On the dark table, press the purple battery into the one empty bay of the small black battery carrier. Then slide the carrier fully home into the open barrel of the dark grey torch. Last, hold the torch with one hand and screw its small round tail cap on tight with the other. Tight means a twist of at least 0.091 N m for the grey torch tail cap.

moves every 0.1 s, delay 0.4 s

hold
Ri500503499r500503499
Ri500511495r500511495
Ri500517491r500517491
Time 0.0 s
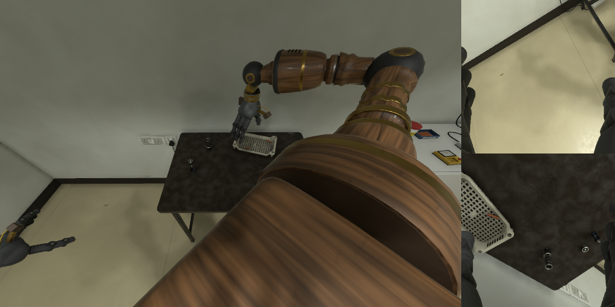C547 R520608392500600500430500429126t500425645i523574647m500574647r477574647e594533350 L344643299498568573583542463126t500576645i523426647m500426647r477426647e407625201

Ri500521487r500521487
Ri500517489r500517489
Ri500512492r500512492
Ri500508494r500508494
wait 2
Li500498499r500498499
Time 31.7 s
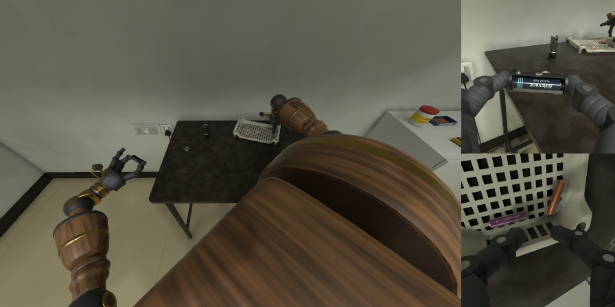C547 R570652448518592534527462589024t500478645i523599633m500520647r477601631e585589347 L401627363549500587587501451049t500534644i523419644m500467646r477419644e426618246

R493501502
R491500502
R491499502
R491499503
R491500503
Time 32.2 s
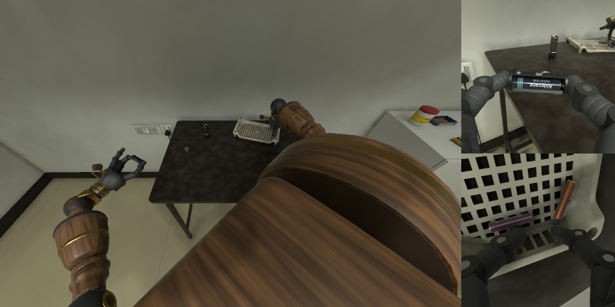C547 R570656448518592534527462589024t500478645i523599633m500520647r477601631e583591347 L401627363549500587587501451049t500534644i523419644m500467646r477419644e426618246

R491500502
R492498502
R493497502
R494493502
R496484501
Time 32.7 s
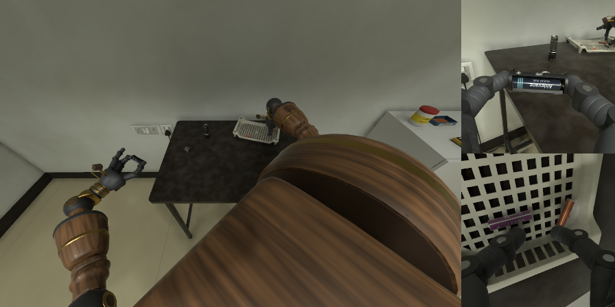C547 R565656450518592534527462589024t500478645i523599633m500520647r477601631e579594348 L401627363549500587587501451049t500534644i523419644m500467646r477419644e426618246

R499477500
R501480500
R500489499
R500495500
hold
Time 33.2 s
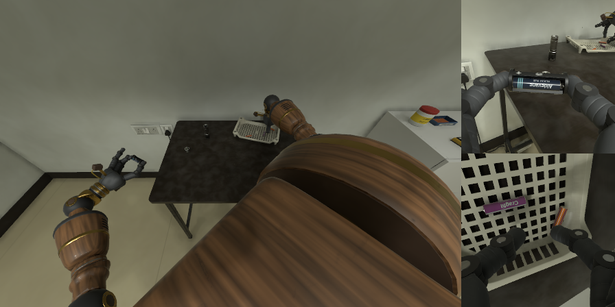C547 R562651451518592534527462589024t500478645i523599633m500520647r477601631e577594349 L401627363549500587587501451049t500534644i523419644m500467646r477419644e426618246

hold
hold
hold
hold
Rt500492503m500508502
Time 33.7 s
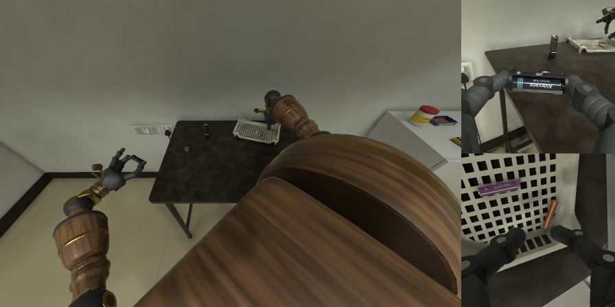C547 R562646451518592534527462589024t500478645i523599633m500520647r477601631e579591349 L401627363549500587587501451049t500534644i523419644m500467646r477419644e426618246

Rt500475506m500525505
Rt500461503m500542502
Rt500456498m500545497
Rt500467496m500532495
Rt500480496
Rt500488496
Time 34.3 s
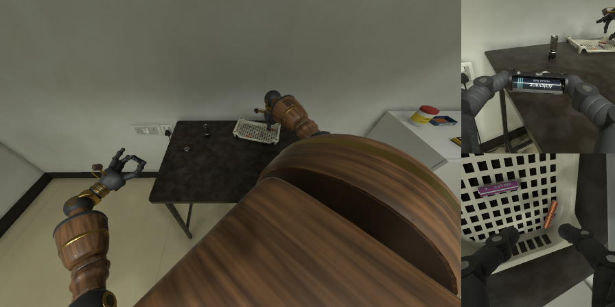C547 R562647451518592534527462589051t500466649i523599633m500534651r477601631e578591350 L401627363549500587587501451049t500534644i523419644m500467646r477419644e426618246

hold
R499499499499498500500t500500499m500496500
R497494498496487498500t500510499m500488500
R495489498493476495500t500511500
R493489497492471494500t500510499m500490499
